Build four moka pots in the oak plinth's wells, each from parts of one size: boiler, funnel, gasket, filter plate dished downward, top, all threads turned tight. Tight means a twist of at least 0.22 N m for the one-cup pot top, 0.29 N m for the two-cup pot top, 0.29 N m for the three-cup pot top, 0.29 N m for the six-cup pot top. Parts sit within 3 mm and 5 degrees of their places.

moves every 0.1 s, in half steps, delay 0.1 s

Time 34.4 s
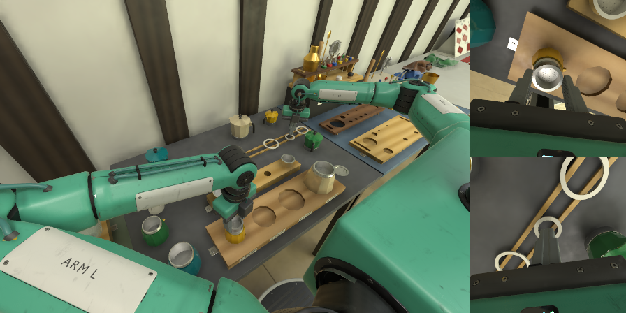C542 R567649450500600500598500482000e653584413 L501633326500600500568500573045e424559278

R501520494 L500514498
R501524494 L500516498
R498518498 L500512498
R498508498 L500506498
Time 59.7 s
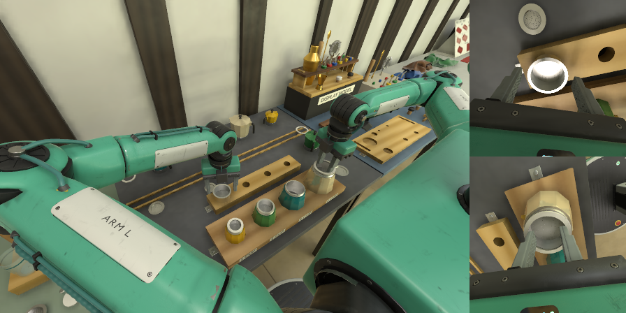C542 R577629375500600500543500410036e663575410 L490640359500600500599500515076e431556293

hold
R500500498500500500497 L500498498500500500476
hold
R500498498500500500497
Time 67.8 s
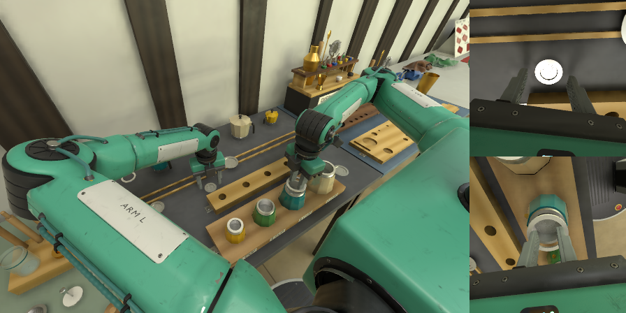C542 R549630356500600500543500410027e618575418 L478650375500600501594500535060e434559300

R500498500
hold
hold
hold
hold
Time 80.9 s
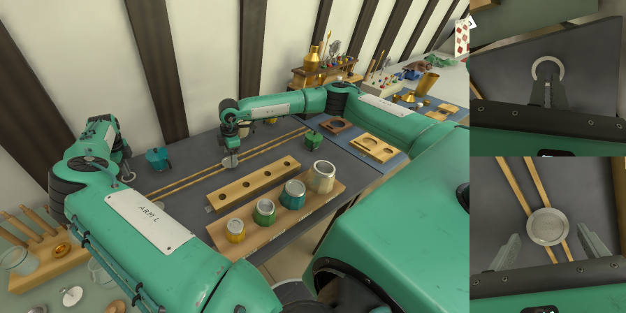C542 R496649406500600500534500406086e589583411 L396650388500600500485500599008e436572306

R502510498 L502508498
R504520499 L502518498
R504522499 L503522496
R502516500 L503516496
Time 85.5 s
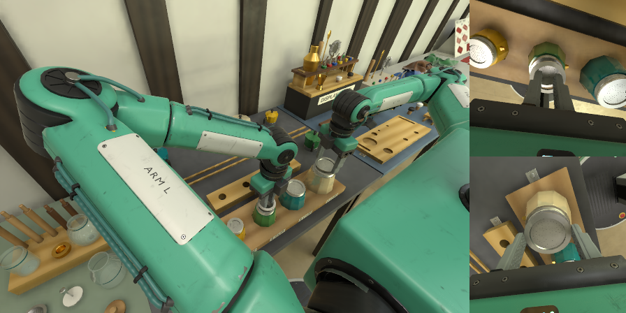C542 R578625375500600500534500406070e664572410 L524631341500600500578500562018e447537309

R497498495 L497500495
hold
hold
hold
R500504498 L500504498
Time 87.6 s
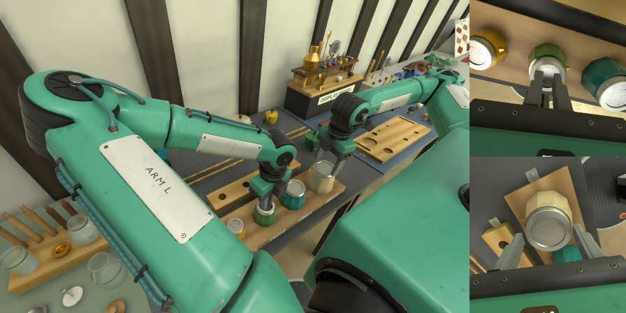C542 R578626375500600500534500406075e663573410 L524632341500600500578500562015e447538309

R468462534 L449470502500500500540e468488448
R446464558 L420480508500500500522e454498432
R432470574500502500500 L399492513e443512422
R427478582 L389502513e445524423
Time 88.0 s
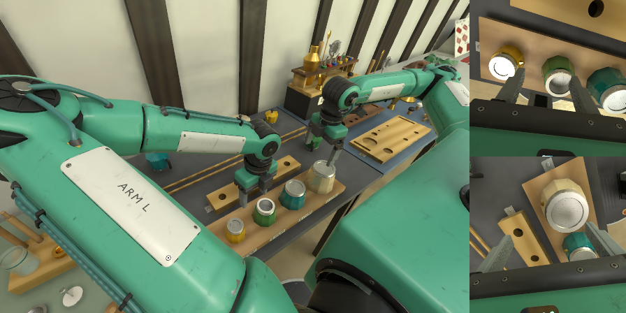C542 R569619384500600499534499406110e659570411 L511627342500600500578500562068e441536299

R427484582 L389508511e453526426
R428488584 L391512511e460526431
R428490584 L393514512e467526440
R428492586502502500500 L393518514e472528447
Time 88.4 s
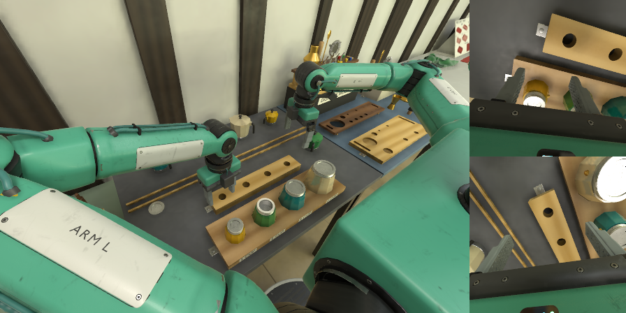C542 R554616402500600499533499406110e647569415 L487629345500600500578500562068e430541282

R428494584 L393520514e477528454
R426496586 L393522514e480526458
R426498586 L395524512e485526469
R428500586 L395528512e486528474
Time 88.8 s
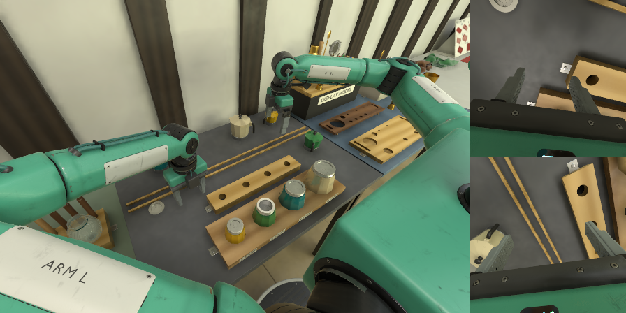C542 R535615423501600499532499405110e628568418 L461634349500600500578500562068e424548269

R428502586 L397530512e489528482
R428506584 L399534513e491530491
R428508584502502500500 L405538514e494530501
R430514584 L430540509e495526505
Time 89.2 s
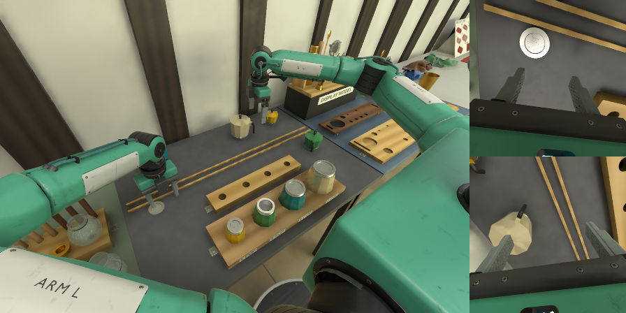C542 R521616439501600499532499405110e614568417 L442641351500600500578500562068e423553266

R433520583 L457538505e497522508
R450526563 L482530501e498518510
R470530540504502503500 L496520499e500514512
R487528518 L504508499e501506508
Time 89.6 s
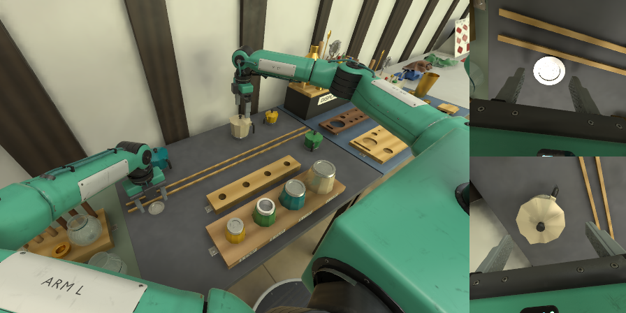C542 R508622455501600499531499405110e591570413 L432649352500600500578500562068e422558267

R499522506 Le501502506
hold
hold
R502500498
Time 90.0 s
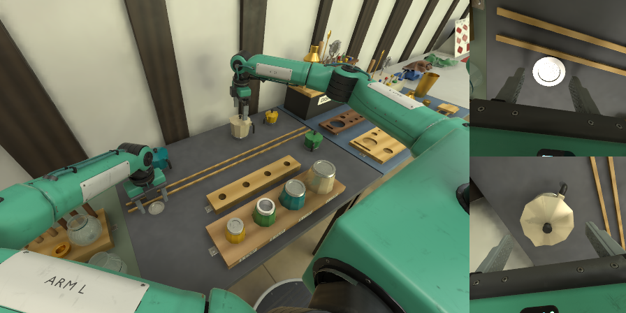C542 R507624456500600500531500405110e590571412 L433650352499600500578501562068e422558267

hold
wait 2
R504498499
R506498499 L504496501
hold
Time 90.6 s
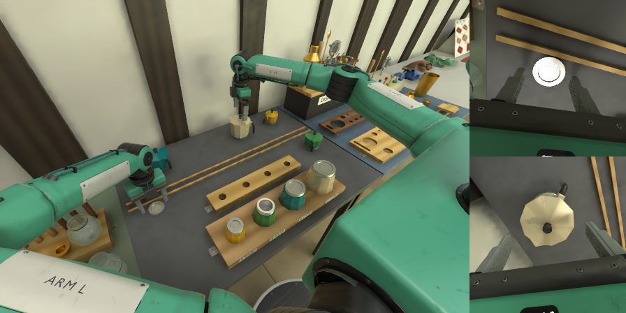C542 R507625456500600500531500405110e591571413 L433650352499600500578501562068e422558267

hold
L502498498
hold
R502512498 L502504498
R502540498 L502512498
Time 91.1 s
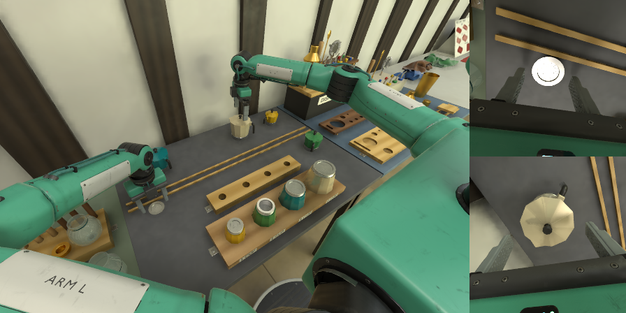C542 R507625456500600500531500405110e591571413 L433650353499600500578501562068e422558267

R502558498 L502518500
R502556500 L502520500
R502538498 L504514499
R502518498 L502506498
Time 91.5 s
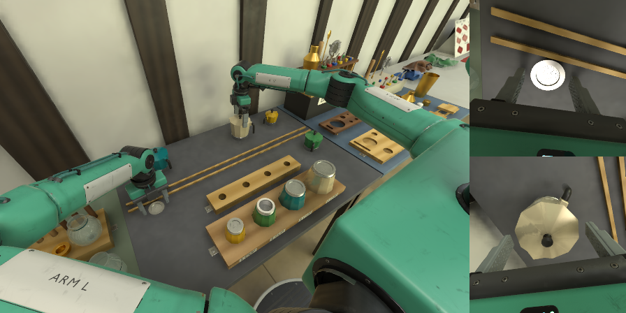C542 R507635456500600500531500405110e591577413 L433653353499600500578501562068e422560268

R504506499
R504500499
hold
R502498498500500500460 L502498498500500500476
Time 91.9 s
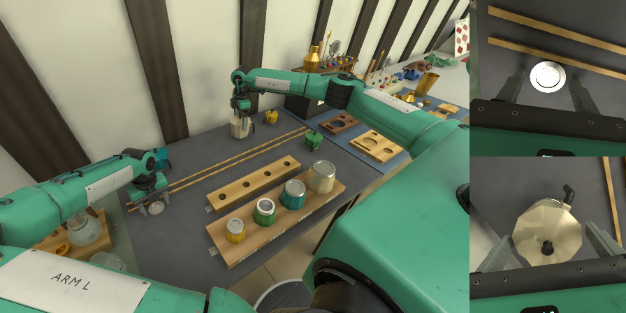C542 R507638456500600500531500405110e591578413 L433654353499600500578501562068e422561269

R502498498500500500460
R502498498500500500460
R502498498500500500490
R502496498500500500490 L502494500
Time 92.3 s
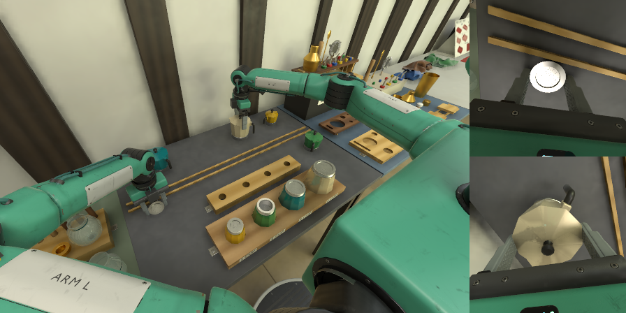C542 R507638456500600500531500405093e591578412 L433654353499600500578501562052e422561269

R502484498500500500490 L502480500
R505470495500498500500 L506464499
R517454480500488500500 L523452495e503476496
R532446464500478500500 L546448491500502500500e504472499
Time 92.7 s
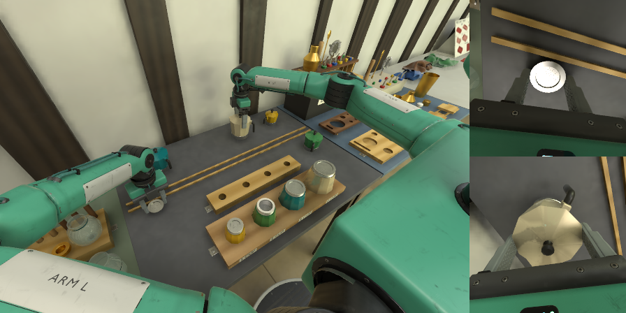C542 R507636456500600500531500405093e591577413 L433651353499600500578501562052e422559268

R544446452500468502500 L573446489e506472503
R549454445500462500500 L593452486500502500500e508474511
R552460441500460500500 L605456486500504500500e509472518
R550464441500460500500 L607460486e510476524
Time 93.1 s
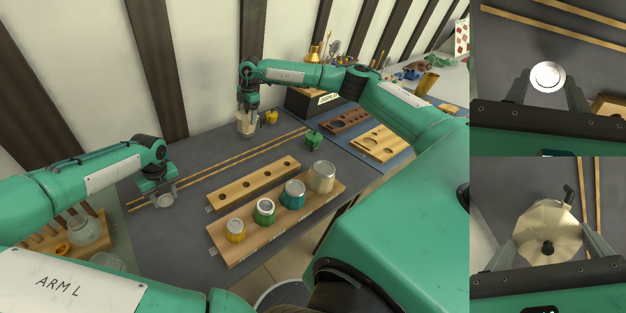C542 R517625445500600501554500416093e608571417 L450639350499600500579501561052e423551268

R552466441500462500500 L607464486500504498500e513474530
R552468439498460500500 L608466484498504498500e517472537
R552468439498460500500 L610468485500504500500e519474545
R550472441500460500500 L610472483500504500500e523474550
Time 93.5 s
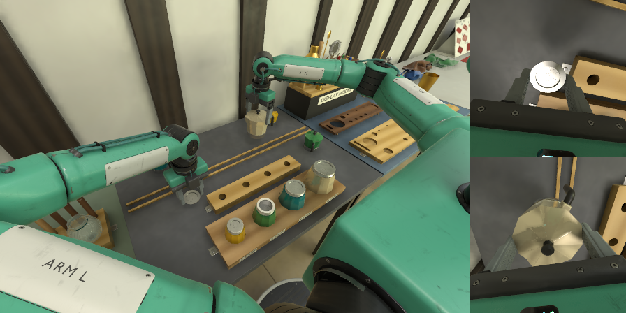C542 R526619435500600500573500432093e618569418 L470633348499600500581500559052e426546273

R550472441500460500500 L610474483e528470555
R550472441500460500500 L610476485500504498500
R550472439500460500500 L610480485
R550476439498460498500 L610482483500504500500
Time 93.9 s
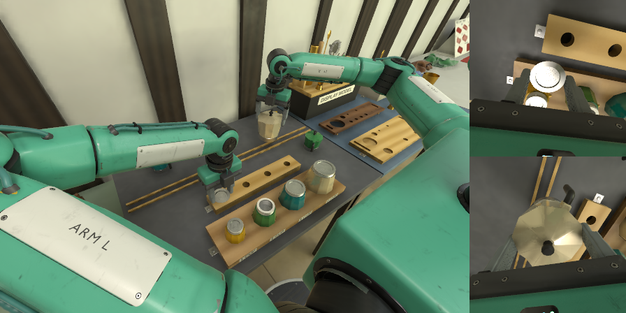C542 R537614422499600501590501457093e630567418 L494627345499600500582500557052e432540284

R550476441498460498500 L612488483500504500500e553476579
R550476441500460500500 L608496484500504500500e558480580
R550476439500462500500 L583508487e546494566
R550478439500460500500 L554518490500502498500e531506547
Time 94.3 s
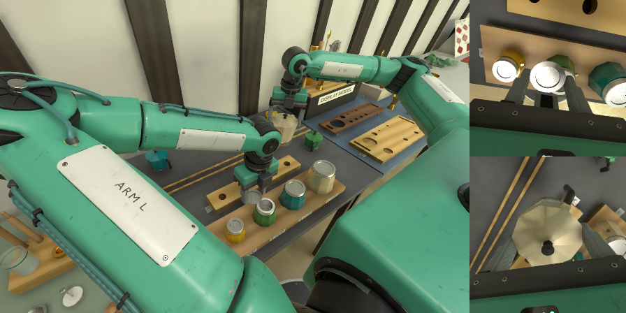C542 R547609410500600500599500485093e639566416 L517625342499600500584501555052e443535301

R546478438500460500500 L525522494
R546480438500462498500 L507522495
R548480439500460498500
R548482441498460500500e534494489 L498502498
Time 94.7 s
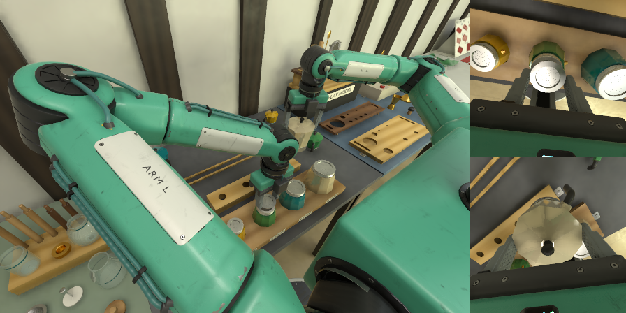C542 R559605396500600501599500517093e650565414 L524630341500600500584500554052e447536308

R548484439498460500500e534494489
R548486439500462500500e532496489
R548490441500462500500e532500489
R547494443500462498500e530502490
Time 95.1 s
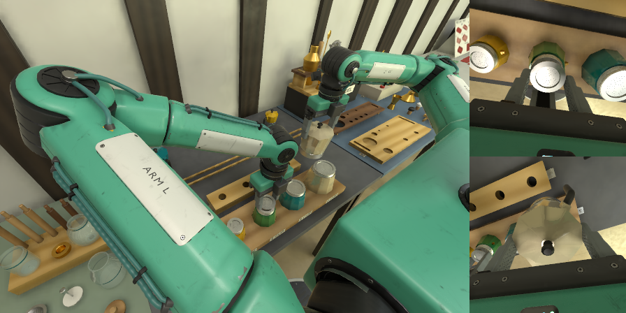C542 R570602384500600500589500545093e658564411 L524630341500600500584500554052e447536308

R540504450500466498500e524502492
R530514460500474500500
R516518478498486500500
R504518490
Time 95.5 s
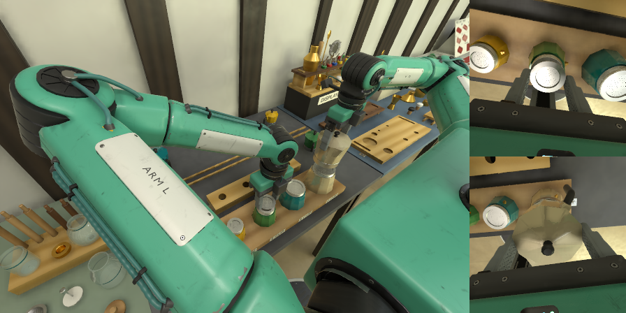C542 R578604375500600500577500564093e662565410 L524630341500600500584500554052e447536308

hold
R498500498
hold
hold
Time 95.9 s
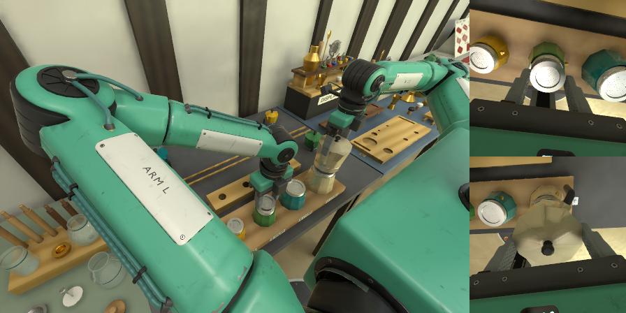C542 R578606375500600500577500564093e662566410 L524630341500600500584500554052e447536308

hold
hold
R496498497 L497500495
hold
R497496495
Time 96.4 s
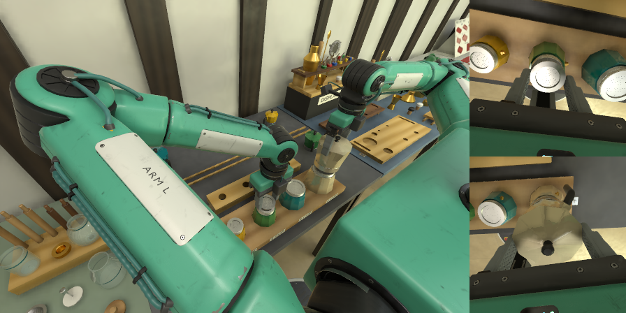C542 R578606375500600500577500564093e662566410 L524630341500600500584500554052e447536308

hold
hold
R500510498
R500522498
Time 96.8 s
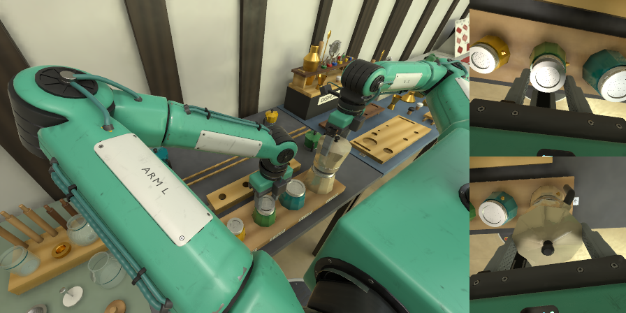C542 R578606375500600500577500564093e662566410 L524630341500600500584500554052e447537308

R500524498
R498516498
R499510496
R501506496502508500500
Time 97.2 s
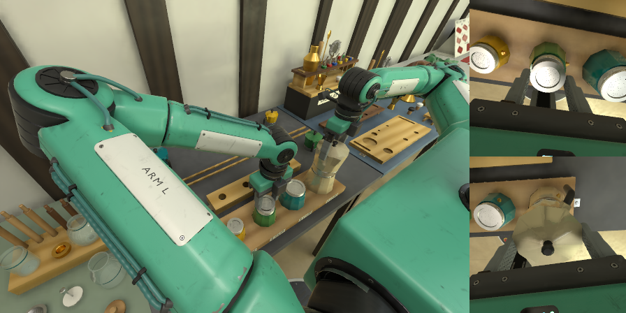C542 R578612375500600499577500564093e662569410 L524630341500600500584500554052e447537308

R500502498500544500500
R500502498500582500500e502492498
R501502496500602500500
R501502496500608500500
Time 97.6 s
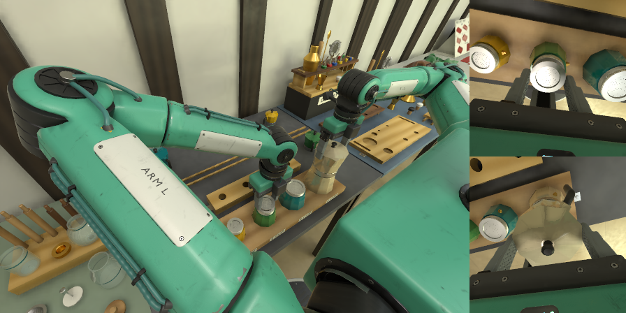C542 R577612375500600500596500529093e662568410 L524630341500600500584500554052e447537308

R501502496500606500500
R501500496500606500500e502488498
R501500496500608500500
R501500496500608500500
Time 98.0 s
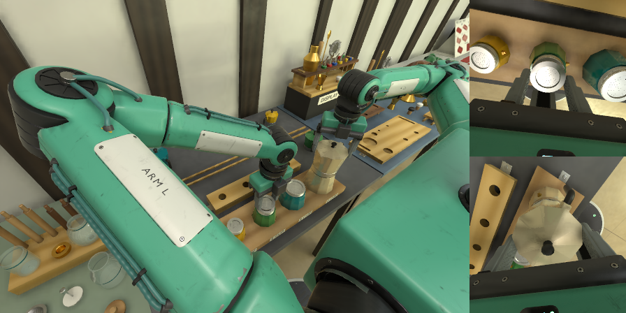C542 R577612375500600500592500461093e662567410 L524630341500600500584500554052e447537308

R501500496500606500500
R501500496500606500500e502490498
R501500496500604500500
R500500498500606500500
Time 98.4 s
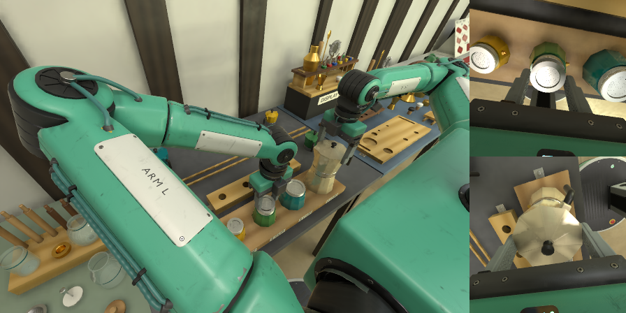C542 R578612375500600500528500404093e663564409 L524630341500600500584500554052e447537308

R500502498500606502500
R498502498500606502500e502492498
R498502498500606500500
R500500498498604502500
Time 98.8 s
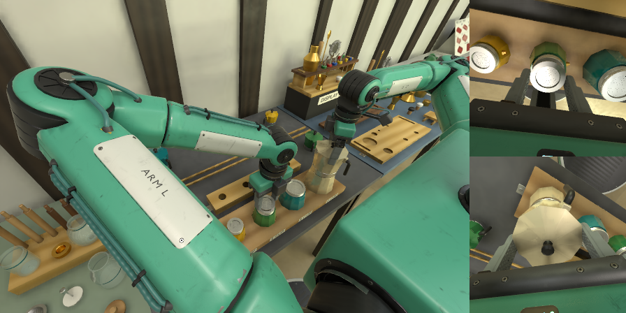C542 R578613375500600500451500413093e663562409 L524630341500600500584500554052e447537308

R500502498498606502500e505496497
R500502498500606500500
R499502496500606500500
R500502498500604502500e503490496
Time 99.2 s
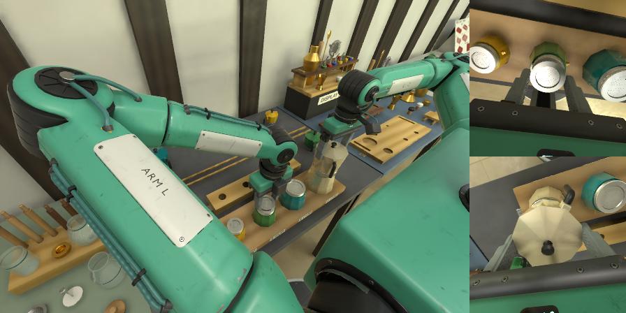C542 R578613375500600500407500464093e663561409 L524630341500600500584500554052e447537308

R500502498500606502500
R500502498500606502500
R500502498500606502500
R500502498500598502500e505492497
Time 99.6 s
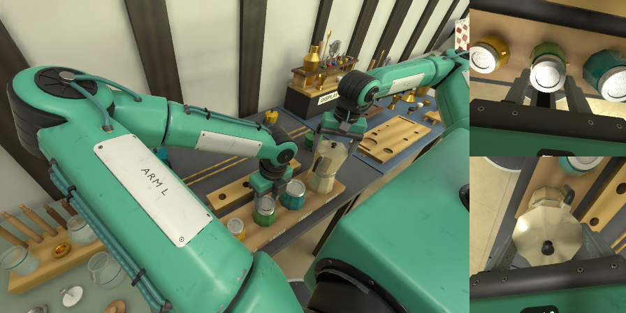C542 R577613375501600500408501540093e663559409 L524630341500600500584500554052e447537308

R500502498500562502500
hold
hold
hold
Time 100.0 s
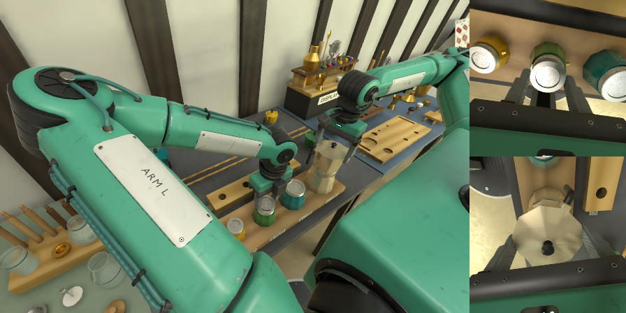C542 R577613375501600500436501577093e664558408 L524630341500600500584500554052e447537308

R500502498500500502517
hold
R500502498
R500498498502500500500
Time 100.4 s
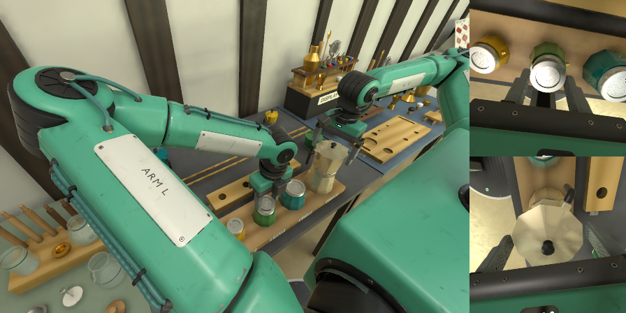C542 R578613375500600499437500577110e664558408 L524630341500600500584500554052e447537308

R499486496
R499464496
R500460498500476500500
R500476498500436500500
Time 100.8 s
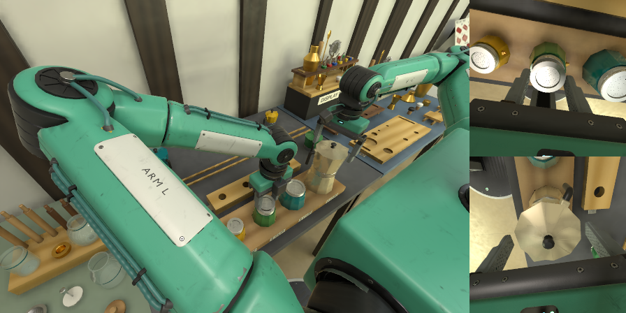C542 R578609375500600500435500576110e664557408 L524630341500600500584500554052e447537308

R500492498500406500500
R498498498500398500500e495508503
R498500498502396500500
R499498496502396500500
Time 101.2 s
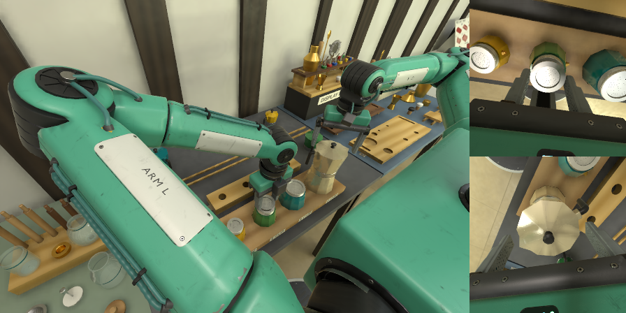C542 R578607375500600499402500519110e664558408 L524630341500600500584500554052e447537308

R501498496502396500500
R500500498502396500500e498508502
R500500498500396500500
R498498498500396500500
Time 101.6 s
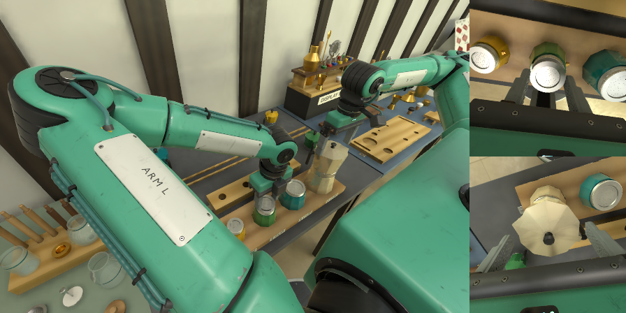C542 R578607375500600500416500445110e664560409 L524630341500600500584500554052e447537308

R498498498502394500500
R500498498502396500500e496508501
R501498496500396498500
R501498496500396500500
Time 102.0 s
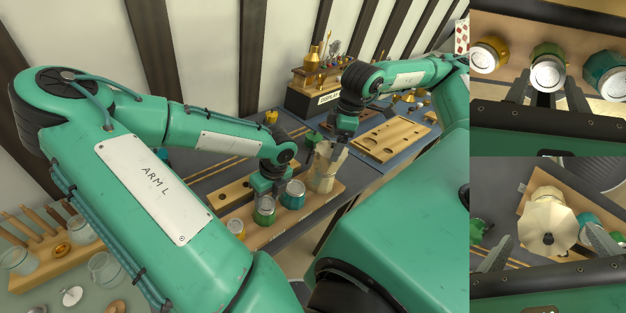C542 R578607375500600500478500402110e663563409 L524630341500600500584500554052e447537308

R498498498502396500500
R500498498502396500500e498506502
R501498496500396500500
R501500496500396500500
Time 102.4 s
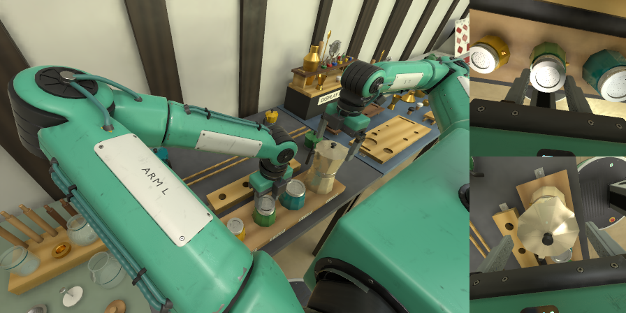C542 R578607375500600500553500415110e662565410 L524630341500600500584500554052e447537308

R498500498500396500500
R498498498502396500500e493512503
R498498498502396500500
R501498496502394500500e496510501
